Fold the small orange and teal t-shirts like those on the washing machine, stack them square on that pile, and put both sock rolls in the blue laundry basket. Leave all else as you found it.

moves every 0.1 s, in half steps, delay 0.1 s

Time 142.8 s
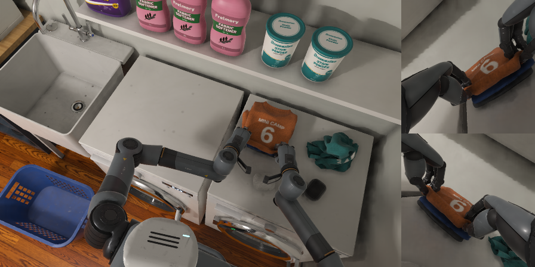C563 R577766365499589546515455588001t517540622i524558625m506558625r487551621e599726235 L544766379522589540460545421002t513458622i525441625m506439626r487447621e432726348

Rt500494501i500502499m500501500r499508500 Lt504507502i500499500m500502499r499494499
Rt500494501m500502500r499506500 Lt504507502r499494499
R500500500t500495501i500501500 Lt503506501m500501499r500497500
Rt500494500i500503500m500504500r500504500e504492500 Lt502507500i500497499m500498499r500496500
Rt500496500i500503500m500504500 L500498500i500497500
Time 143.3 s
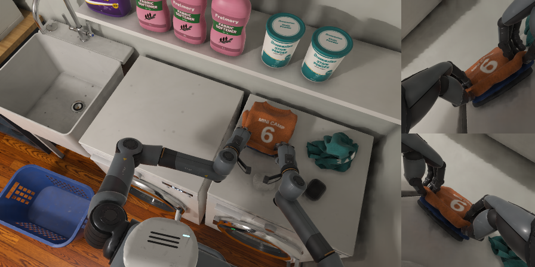C563 R577766365499589546515455588010t517533624i525560624m506560625r486559621e599726235 L544767379522589540460545420010t517466624i525440625m506440625r486440621e432726347

Rt500499500i500503500m500504500 L500498498t500501500r500498500
R498500498i500501500
Rt500499500i500502500m500505500r500503500 Lt499501500i500497500m500496501r500497500
L498500498
R500498498t500495500i500504500m500507500r500505500 L498498498t499503500i500496500m500495501r500496500
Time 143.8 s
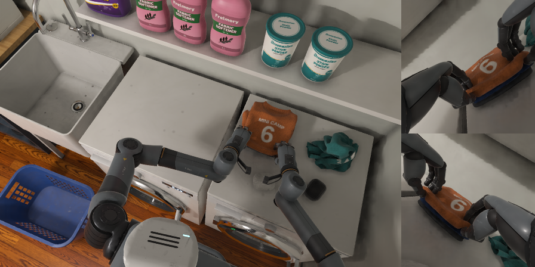C563 R577766364499589546515455588017t517530624i525564624m506564624r486563621e599725235 L544766379522589540460545420017t518470624i525437625m506438624r486437621e432726347

Rm500503500 L498498498t499503500i500497500m500496500r500496500e500490504
R498498496t500495500i500505500m500503500r500505500 L498496496t500503500i500497500e500492504
R496494490498500500500t500496500i500504500r500504500 L496494490498500500500t500505500i500496500m500496500r500496500
R494488486t500496500i500505500m500503500r500505500 L494488484496500502500t500503500
R490480482496500500500t500496500i500504500m500503500r500504500 L490480480t500505500i500495500m500495500r500495500
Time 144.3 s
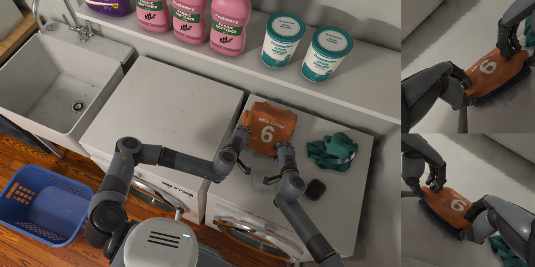C563 R577765363499589545515455588029t517524624i526569624m506570624r485570621e600724234 L543766378522589539460545420027t517475624i525432625m506431625r485431621e432725348

R490474478494500500500t500496500i500504500m500503500r500504500 L488474480496502502500t500503500i500497500m500498500r500497500
R494468478494500498500t500495500i500504500m500504500r500504500 L486470484492506504500t500505500i500495500m500496500r500495500
R502460476492502496500 L476462494490512508500t500503500i500498500m500498500r500498500
R514450474490504494500t500496500i500504500m500504500r500504500 L458456506486520512500t500504500i500497500m500496500r500497500e444450512
R524446472488504494500t500496500m500503500 L444454516484524512500i500498500r500498500e428436510
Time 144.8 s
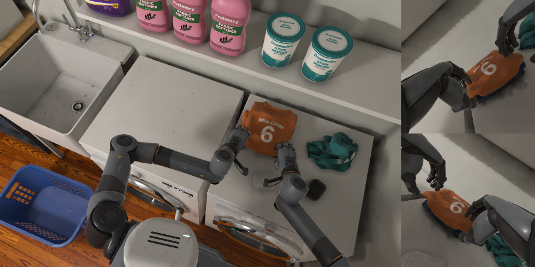C563 R575758357501591541515459590041t517518624i526575624m506576624r485576621e602715231 L539758374520592533454539420039t517481624i526426625m506426625r485425621e427722349

R532448474488504494500t500496500i500504500m500504500r500504500 L444462518486526512500t500503500i500497500m500497500r500497500e428444502
R538454478490504496500t500496500i500503500m500503500r500503500 L454474520488528512500e438454496
R544460482492504498500i500503500m500503500r500503500 L466482524492530508500r500499500e448456494
R548464486494506500500t500497500i500503500m500503500r500503500 L476488530494532506500
R550468488496506500500m500502500 L480492536496534506500
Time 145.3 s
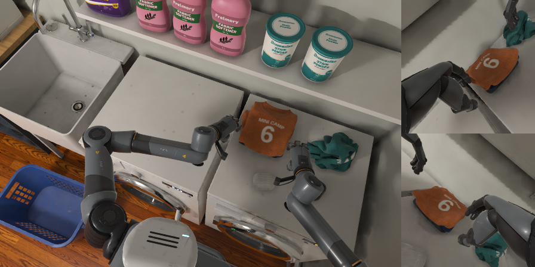C563 R584745351506594532517467593051t516513624i527580624m506581624r484581621e604697226 L526750379516597518432524431045t517484624i526423625m506422625r485422621e410707350

R552468490496506500500t500498500i500502500m500502500r500502500 L484492542496534506500
R558472492494506500500 L488496550496532506500
R562474496494506502500t500498500i500502500m500502500r500502500 L496494554496532504500
R568480498496506502500 L502496560496532506500
R566484500496506500500i500502500m500502500r500502500 L506496558498530506500
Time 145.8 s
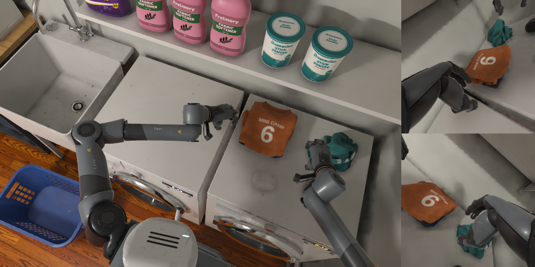C563 R599737348507596527523472593056t516510624i527583624m506583624r484583621e603688223 L522749390515598508412517455046t517484624i526422625m506422625r485422621e407697350

R556490502496504500500 L508496548498524504500
R536494502498502500500 L508498530498516502500
R516496500
L500500502500502500500
hold
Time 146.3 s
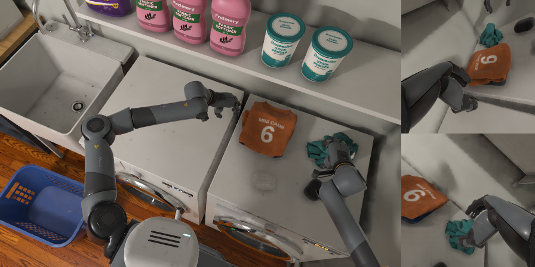C563 R612734348507597525526474593059t516509624i527585624m506585624r484585621e602686223 L524748401513599504405514472046t517484624i526422625m506422625r485422621e415695352

R498500500
L500506504502502498500t500499500i500501500m500501500r500501500
L500514516502506492500
L500522526502512484500t500498500r500503500
L502530536502518480500t500492499i500504499m500503499
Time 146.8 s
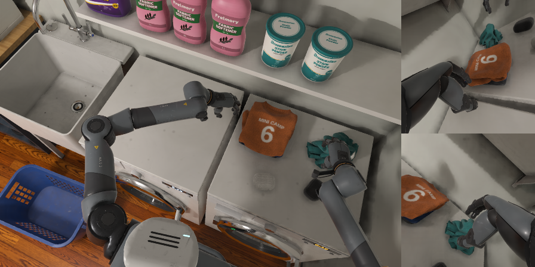C563 R612734348507597525526474593059t516509624i527585624m506585624r484585621e602686223 L525749402516599504405517475044t517483624i526423625m506423625r485423621e415696352

L504536542504520476500t500496500i500504500m500504500r500504500
L506538540504520474500t501492498i500505499m500503499
L506538536504520474500t500501500i500501500m500501500r500501500
L506538532504522474500t500498500i500501500m500501500r500502500
L506540526504518476500t500492499i500505500m500503500r500503500
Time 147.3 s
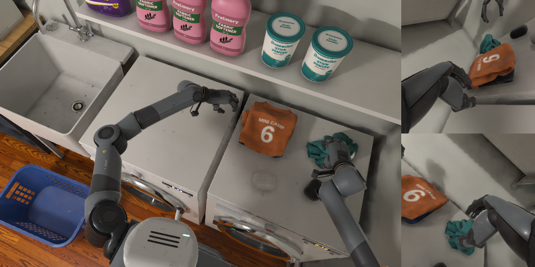C563 R612734348507597525526474593059t516509624i527585624m506585624r484585621e602686223 L527758412538592501408538492032t517476623i526428624m506427624r485427621e422712352

L510542522504512484500t500499500i500502500
L516542518502506492500t501493499i500504500m500503500
L524540510t500504501i500499500m500501500
L526532504
L524518500
